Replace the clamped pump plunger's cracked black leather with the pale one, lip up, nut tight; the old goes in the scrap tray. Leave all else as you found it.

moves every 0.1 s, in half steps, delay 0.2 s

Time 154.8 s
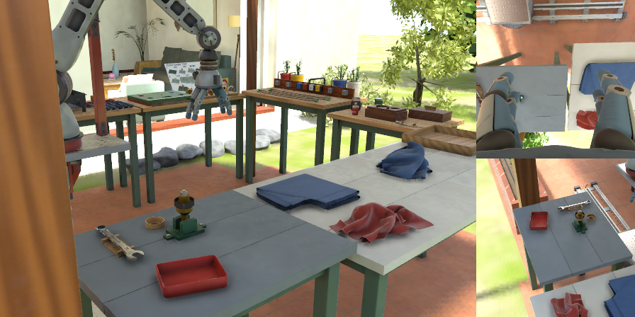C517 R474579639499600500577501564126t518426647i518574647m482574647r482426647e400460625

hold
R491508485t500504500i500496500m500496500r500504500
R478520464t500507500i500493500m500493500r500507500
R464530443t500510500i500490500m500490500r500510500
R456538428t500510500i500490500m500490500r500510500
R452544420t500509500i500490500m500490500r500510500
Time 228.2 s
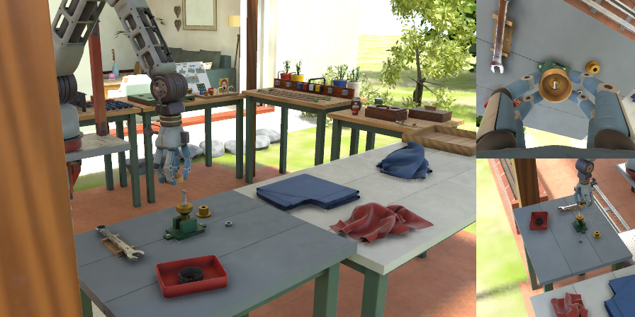C517 R456609554500600500544500590039t519472646i518527646m482527646r482473646e408471582

R509502495
hold
R500500500
hold
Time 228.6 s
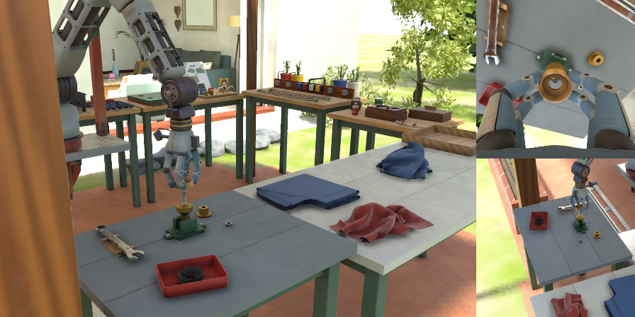C517 R460610552500600500544500590039t519472646i518527646m482527646r482473646e410472581

R500510500
R500526500
R500540500
R500544500
R500542500
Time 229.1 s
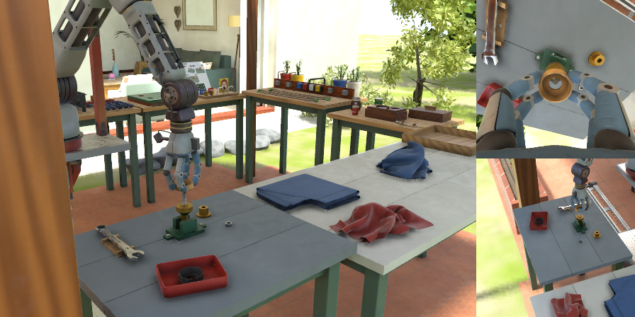C517 R460614552500600500544500590039t519472646i518527646m482527646r482473646e413475579

R500540500
R500534500
R500522500
R500508500
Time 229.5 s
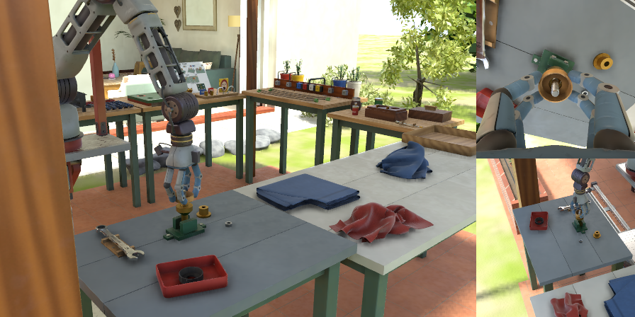C517 R460623552500600500544500590039t519472646i518527646m482527646r482473646e417480577

hold
hold
Rt500505499i500493499m500494499r500507499
Rt500502500i500498500m500498500r500503500
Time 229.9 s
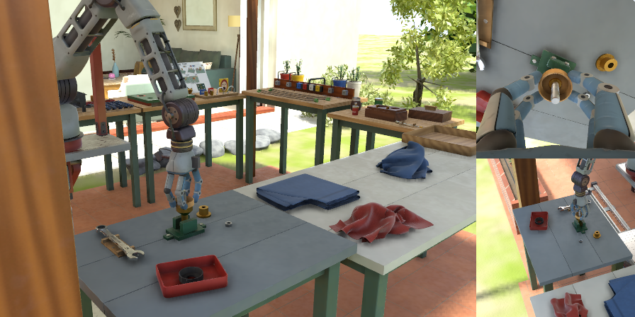C517 R460625552500600500544500590039t519472646i518527646m482527646r482473646e417481577

Rt500499500i500501500m500501500r500499500
hold
Rt500499500i500501500m500501500r500499500
R500502500t500499500i500501500
Rt500497500i500503500m500503500r500497500
Rt500493500i500507500m500507500r500494500
Rm500509500r500493500
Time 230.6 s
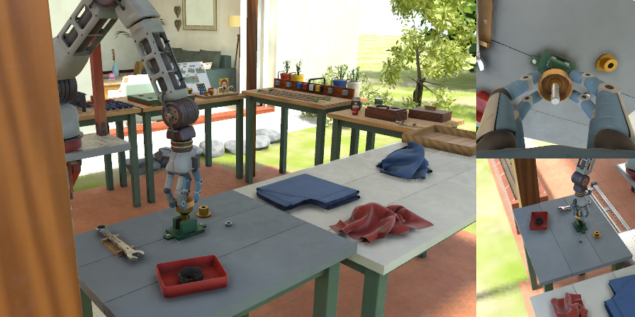C517 R460625552500600500544500590044t519469646i518530646m482529646r482470646e418481577

Rt500497500m500505500r500496500
hold
hold
R500470500
R500440503
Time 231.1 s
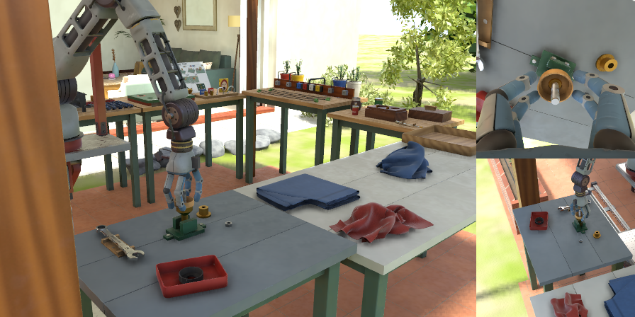C517 R460625552500600500544500590055t519464646i518536646m482536646r482464646e418481577

R506418512
R514420524
R528450551
R543494577
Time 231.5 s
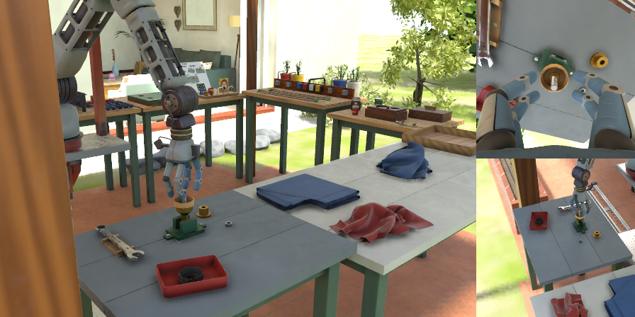C517 R461612554501600500544500590055t519464646i518536646m482536646r482464646e410472583

R549524589
R544538585
R539558573500500500500
R531574556
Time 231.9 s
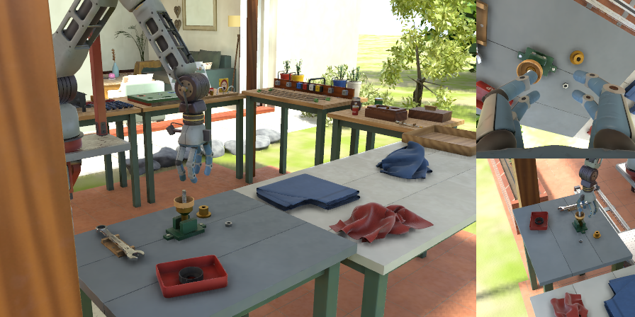C517 R470611570500600500544500590055t519464646i518536646m482536646r482464646e417474592

R519580536
R509576518
R503560505
R502540501
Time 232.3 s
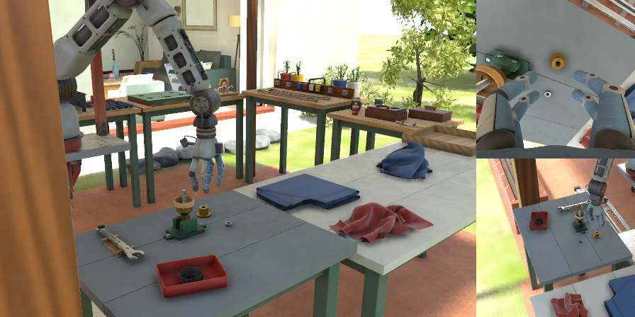C517 R475626580500600500544500590055t519464646i518536646m482536646r482464646e428485594

R500518500500500500500
hold
hold
R500516500t500501500i500499500m500498500r500502500
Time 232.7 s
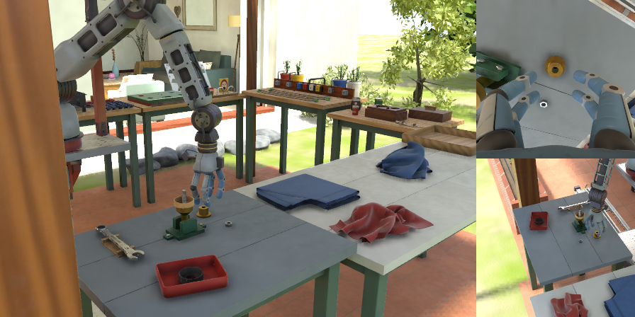C517 R476634580500600500544500590055t519464646i518536646m482536646r482464646e431488593

R501530498t500505500i500495500m500495500r500505500
R501536498
R500532500t500504500m500495500r500505500
R498524499t500504500i500496500m500495500r500504500
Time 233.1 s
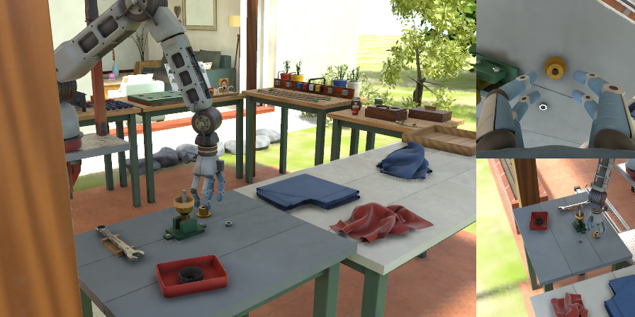C517 R476638580500600500544500590051t519467646i518534646m482534646r482467646e434492593

R500512500t500502500i500496500r500504500
R500504500t500506499i500491498m500491498r500509498
Rt500501500i500499500m500499500r500501500
Rt500502500i500497500m500497500r500503500
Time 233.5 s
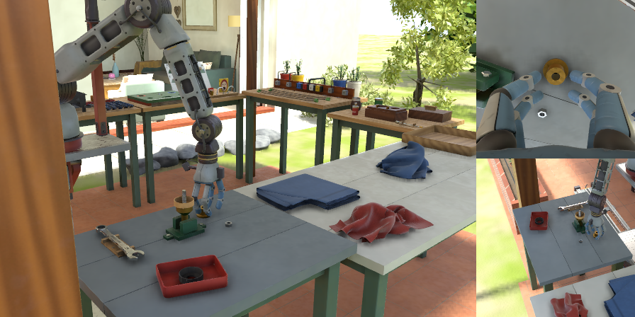C517 R476642580500600500544500590040t519472646i518528646m482527646r482473646e435495592

Rt500499501i500503501m500503501r500497501
Rt500500501i500500501m500500501r500500501
Rt500504501i500497501m500496501r500503501
Rt500508500i500492500m500492500r500508500
Rt500510500i500489500m500489500r500511500
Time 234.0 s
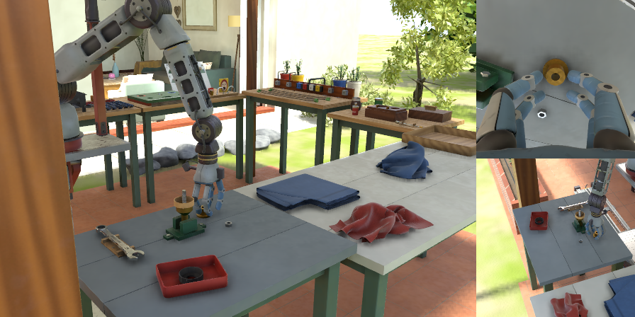C517 R476642580500600500544500590037t519474647i518526647m482526647r482474647e435495592

Rt499506500i500495500m500494500r500506500
Rt499500500i500501500m500495500r500505500
R500502500t500505498i500494498m500496498r500504498
Rt500510496i500486495m500489495r500511495
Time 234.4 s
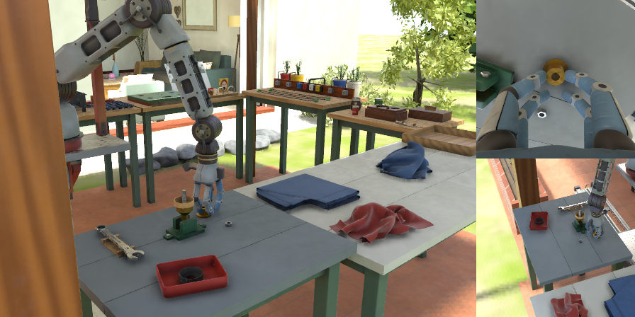C517 R476642580500600500544500590026t518480648i518521647m482517647r482483647e435495592

Rt500515494i500478492m500483492r500517492
Rt500515494i500478491
Rt500515494
hold
